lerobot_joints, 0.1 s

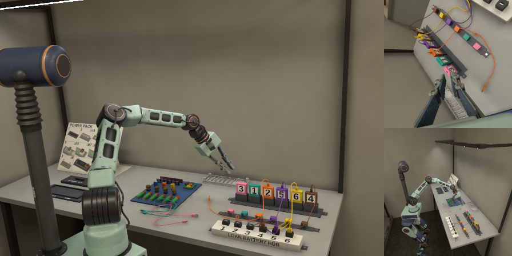R joints -47 53 -63 83 33 40 99, 714 10 1031, 47 -35 -81, -80 24 -56, 16. Torso joints 362. Base. Camera -588 -906 1644, 73 63 -26, 64 -77 -6
{"j1.pos": -47.5, "j2.pos": 53.3, "j3.pos": -62.7, "j4.pos": 82.9, "j5.pos": 32.6, "j6.pos": 39.8, "j7.pos": 99.5, "grip.pos": 11, "t1.pos": 361.8, "forward.pos": 0.0, "left.pos": 0.0, "turn_left.pos": 0.0}

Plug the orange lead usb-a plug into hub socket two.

{"j1.pos": -39.7, "j2.pos": 47.8, "j3.pos": -55.0, "j4.pos": 82.7, "j5.pos": 41.2, "j6.pos": 44.0, "j7.pos": 99.8, "grip.pos": 11, "t1.pos": 361.7, "forward.pos": -0.1, "left.pos": 0.2, "turn_left.pos": 0.0}
